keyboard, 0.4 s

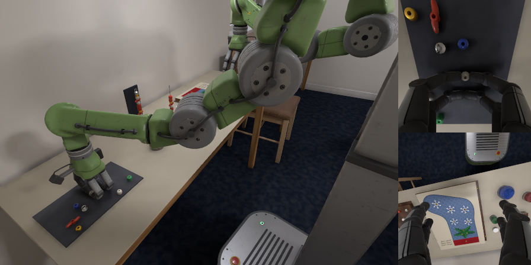R 167 288 947, 0 100 0, -67 0 -74, 126, tips 18 -74 147, 18 74 147, -18 74 147, -18 -74 147. L -319 493 427, 0 100 0, -84 0 54, 9, tips 18 13 130, 18 -12 130, -18 -6 130, -18 6 130. Base. Camera 495, -1 55 83, 100 2 0

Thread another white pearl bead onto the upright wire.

L> d4 r42 w8 x9
